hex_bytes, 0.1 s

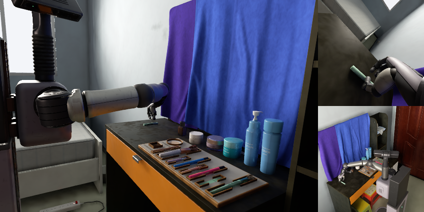R -32 282 1136, 0 100 -1, -43 1 90, 7, tips 15 25 90, 15 53 91, 6 36 62, -8 34 55. Base. Camera 1061, 1 18 98, 100 -3 0

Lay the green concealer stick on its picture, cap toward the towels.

7FD80180D800800800EA0800800800800800800800800800800800800800800800
